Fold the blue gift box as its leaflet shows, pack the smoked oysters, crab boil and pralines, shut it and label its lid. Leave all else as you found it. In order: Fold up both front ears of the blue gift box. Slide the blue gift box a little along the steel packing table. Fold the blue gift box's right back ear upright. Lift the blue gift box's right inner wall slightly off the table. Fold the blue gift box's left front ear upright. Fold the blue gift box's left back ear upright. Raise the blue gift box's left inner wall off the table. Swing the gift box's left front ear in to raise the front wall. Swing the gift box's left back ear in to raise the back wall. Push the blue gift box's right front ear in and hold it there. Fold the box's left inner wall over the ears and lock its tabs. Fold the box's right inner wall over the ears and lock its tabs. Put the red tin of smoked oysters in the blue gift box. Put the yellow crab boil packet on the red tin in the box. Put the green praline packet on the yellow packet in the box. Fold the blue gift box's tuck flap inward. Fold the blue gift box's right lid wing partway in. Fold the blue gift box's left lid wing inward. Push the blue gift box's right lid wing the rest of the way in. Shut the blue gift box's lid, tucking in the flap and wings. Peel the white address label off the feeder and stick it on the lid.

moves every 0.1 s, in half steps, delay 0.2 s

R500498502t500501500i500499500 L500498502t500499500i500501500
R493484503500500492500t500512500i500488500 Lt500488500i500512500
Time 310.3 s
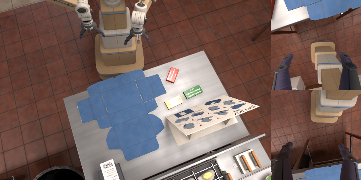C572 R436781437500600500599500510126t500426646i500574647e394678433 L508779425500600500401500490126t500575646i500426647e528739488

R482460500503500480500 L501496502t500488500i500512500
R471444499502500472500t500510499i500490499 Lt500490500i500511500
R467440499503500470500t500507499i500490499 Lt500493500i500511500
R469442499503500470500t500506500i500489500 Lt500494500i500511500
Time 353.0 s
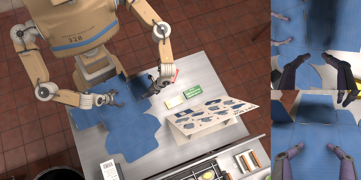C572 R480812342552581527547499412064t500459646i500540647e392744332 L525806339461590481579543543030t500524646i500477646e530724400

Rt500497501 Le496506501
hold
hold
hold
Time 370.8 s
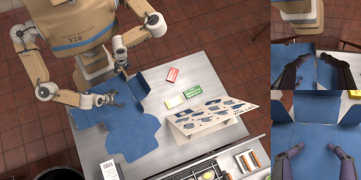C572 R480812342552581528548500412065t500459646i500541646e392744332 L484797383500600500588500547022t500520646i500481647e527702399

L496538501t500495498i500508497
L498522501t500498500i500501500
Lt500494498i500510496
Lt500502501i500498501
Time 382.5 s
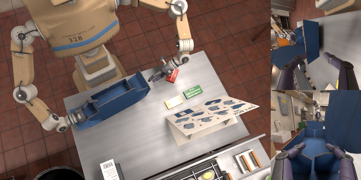C572 R449796325588509547548499412057t500463646i500536646e360753333 L532790364426554461548584526044t500531646i500470647e560724441

hold
hold
hold
Ri500501501 L496496501
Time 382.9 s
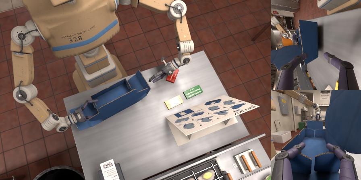C572 R449796325588509547548498412059t500462646i500538646e360753333 L532791364425553460547585525044t500531646i500470647e560724441

L494496501
hold
hold
hold
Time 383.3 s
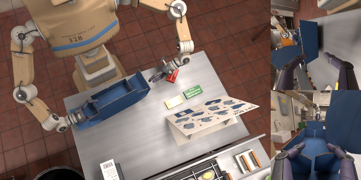C572 R449796325588509547548498412060t500462646i500539647e360753333 L532791364425553460547585525044t500531646i500470647e560724441

L473518494500498502500
L448538484497498503500
L436542477497498505500
L438528473
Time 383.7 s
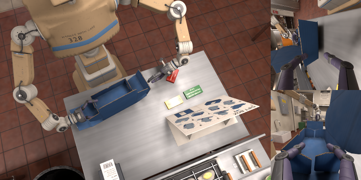C572 R449796325588509547548498412060t500462646i500539647e360753333 L527795363425552459546585525044t500531646i500470647e559727440

L440514474e489518479
L441500472e490506479
L445484473501498494500
L449474474504498491500
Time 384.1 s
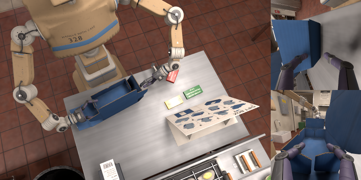C572 R449796324588509547548498412060t500461646i500539647e360753333 L515799357424550459544586525044t500531646i500470646e557732437

L449472474508500485500
L447478473511502478500
L453488475515500473500i500498500
L459498480518500467500i500498501
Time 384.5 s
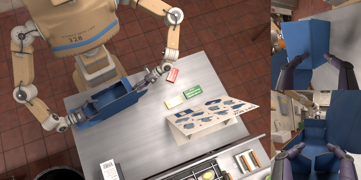C572 R449796325588509547548498412061t500461646i500539647e360753333 L505794351430560461552580529043t500531646i500471646e556728431

L472510487520500466500
L483518492519500463500t500495500
R496508507505500503500 L489530495516500465500t500499500i500502500
R496506507507500504500 L490538500512498466500t500495499i500510498
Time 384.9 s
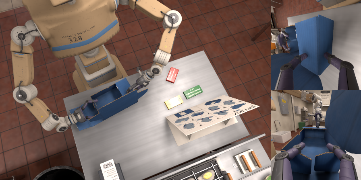C572 R449796324588509547548499412061t500461646i500539647e360753333 L499797348449581471571559539044t500529646i500468647e550721420

R496504507509500504500 L491532502503496468500e473488465
R497504505509500504500 L495520505493494468500t500495499i500509498
R497504505507500504500 L497510505484492470500t500494499i500506499
L499508506483492469500
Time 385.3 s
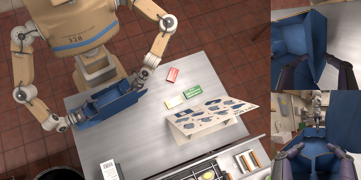C572 R449796325587509548548502412062t500460646i500539647e360753333 L499803348467590471580543542035t500527645i500475645e546718413

R497506505505500503500 L499508506483492469500t500495499i500505500
L499508506483492469500t500495499i500507499
L498508508483492469500t500494499i500508499
L498508508483492469500t500494499i500509498
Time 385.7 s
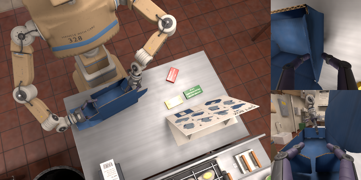C572 R449796325587509548548503412062t500460646i500538647e360753333 L499804349491590457586528542026t500522644i500479645e544718411

R499506506 L498510508483492469500t500493499i500510498
L498510508483492469500t500493498i500511497
L500512508483492467500t500492498i500513497e439516453
L502514509483490465500t500492497i500514496e426524448
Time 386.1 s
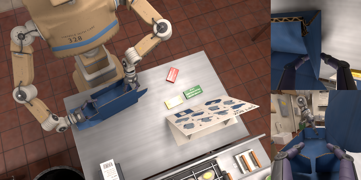C572 R449796325587509548548503412062t500460646i500538647e360753333 L499805349510584447588517544020t500518644i500481645e537719404

L502516509481490465500t500491498i500515496e408528446
L500514508483492467500t500491497i500516495e398528452
L501510506489494479500t500491497i500516495e425520468
Lt500489496i500516494
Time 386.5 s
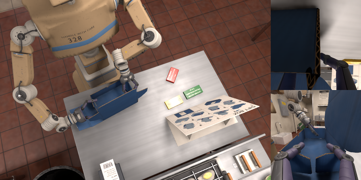C572 R448796325587508548548503412062t500460646i500538647e360753333 L500807349531572438588502547013t500515644i500485644e519723394

Lt500488495i500516494
Lt500487495i500517494
Lt500486495i500519493
Lt500486494i500520492
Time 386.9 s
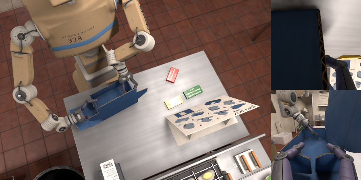C572 R449796325587509548548503412062t500460646i500538647e360753333 L500807349535569436588500548011t500514644i500486644e515724393

Lt500484494i500521491
Lt500484493i500522490
Lt500483492i500523489
Lt500482492i500524489
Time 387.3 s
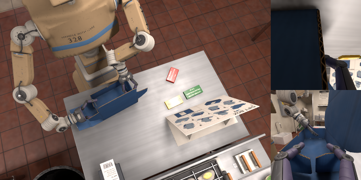C572 R449796325587509548548503412062t500460646i500538647e360753333 L500807350535569437588500548009t500513644i500487644e515724393

L501502504t500482491i500525488
L501498506t500481491e495490497
L499496506t500480490i500527486e493488496
Lt500479489i500529484
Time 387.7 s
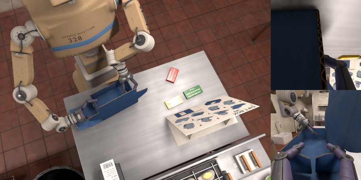C572 R449796324587509548548503412062t500460646i500538647e360753333 L500807350535569437588500548009t500513644i500488644e514724392

Lt500478489i500530484
Lt500477488i500531483
L501498502
Lt500476487i500533481
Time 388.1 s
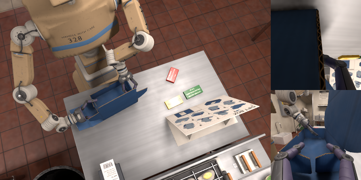C572 R449796324587509548548503412061t500460646i500538647e360753333 L500807350535569437587500549008t500512644i500488644e514723392

hold
Li500533480
hold
L500506502t500482491i500526486
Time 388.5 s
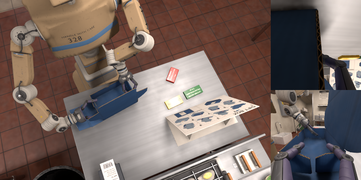C572 R449796324587509548548503412061t500460646i500538647e360753333 L500807350535570437587500549007t500512644i500488644e514723392

L500516502t500485493i500521490e492504498
L499524504t500488495i500517493e490506498
L499530504t500490496i500513495
L499530504t500491497i500508498
L499530504t500493498i500508497
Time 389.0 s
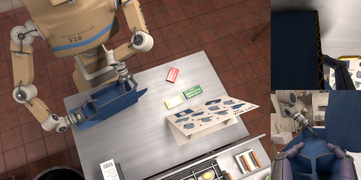C572 R449796325587508548548503412062t500460646i500539647e360753333 L500809350536569437587500549004t500512644i500491643e513723392

L499530504i500508497
Li500507497
Lt500493497i500506497
hold
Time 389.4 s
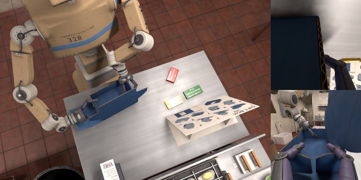C572 R448796325587508548548503412062t500460646i500539647e360753333 L499811350534572439587500549004t500514645i500492643e514723392

Li500505498
hold
Lt500493497i500504498
R499488506 L504516501t500497499i500502499
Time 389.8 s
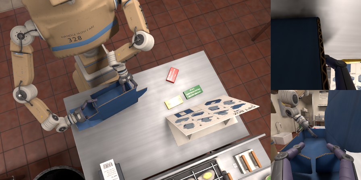C572 R449796325587508548548503412061t500460646i500538647e360753333 L499811350534572440587500549005t500514645i500492643e514723392

R497466503501500502500t500507500i500495499 L504510501t500501500i500499500
R494454501494496501500t500513499i500485498 L503506503t500503500i500497500
R484460496484490498500t500520497i500475495 L503500503t500504500i500496500
R477474493476486498500t500500501i500500501 L504496501t500513500i500485502
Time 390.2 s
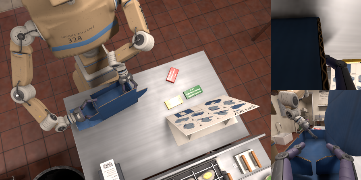C572 R448791324587510548548502412049t500467646i500533646e356752332 L499811350534572440587500549008t500516645i500491643e514723392

R474484490470484497500t500502502i500498502 L502494500495500497500t500524501i500472503
R472488489466482496500t500503500i500496500 L500494502500498500500t500522501i500472503
R470488487464480496500t500501500i500499500 L498494501505500503500t500514500i500480501
R470488487464482498500t500505499i500493499 L496494499511500507500
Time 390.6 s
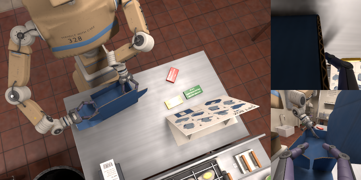C572 R442788322582519555557484420032t500475646i500524646e356743328 L500810350535571439587500549053t500538646i500468646e514723392

R470488489464482498500t500500501i500502501 L494494499515500508500t500502500
R469490491464482498500t500504499i500494499 L493496496517500508500i500498500
R470490489464480498500t500499501i500503501 L493496496516500510500
R472490489466480498500t500499500 L495496497516500510500
